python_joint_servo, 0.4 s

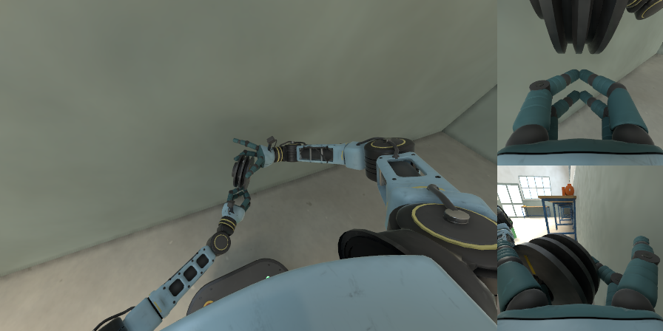R joints 59 52 -97 72 15 67 138, 502 -144 590, 15 98 9, 99 -16 0, 112, tips 19 -94 114, 19 80 125, -19 16 130, -19 -30 131. L joints 11 11 -66 80 84 20 24, 441 -134 449, 73 -67 -13, -67 -74 0, 0, tips 19 5 130, 19 -8 130, -19 -7 130, -19 6 130. Torso joints 365. Base. Head -22 52. Camera 126 -31 1057, 57 -23 -79, -38 -93 0
right.servo_j([1.027, 0.913, -1.685, 1.263, 0.256, 1.164, 2.401])
right.gripper.move(0.112)
right.move_thumb(0.019, -0.094, 0.114)
right.move_index(0.019, 0.080, 0.125)
right.move_middle(-0.019, 0.016, 0.130)
right.move_ring(-0.019, -0.030, 0.131)
left.servo_j([0.190, 0.186, -1.148, 1.388, 1.473, 0.356, 0.423])
left.gripper.move(0.000)
left.move_thumb(0.019, 0.005, 0.130)
left.move_index(0.019, -0.008, 0.130)
left.move_middle(-0.019, -0.007, 0.130)
left.move_ring(-0.019, 0.006, 0.130)
torso.move(0.365)
base.move(0.000, 0.000, 0.000)
head.move(-0.387, 0.907)

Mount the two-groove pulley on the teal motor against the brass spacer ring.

right.servo_j([1.048, 0.934, -1.694, 1.300, 0.252, 1.138, 2.445])
right.move_thumb(0.019, -0.092, 0.115)
right.move_middle(-0.019, 0.017, 0.129)
right.move_ring(-0.019, -0.031, 0.131)
left.servo_j([0.232, 0.141, -1.128, 1.373, 1.598, 0.314, 0.302])
left.move_thumb(0.019, 0.004, 0.129)
left.move_index(0.019, -0.004, 0.129)
left.move_middle(-0.019, -0.003, 0.129)
left.move_ring(-0.019, 0.004, 0.129)
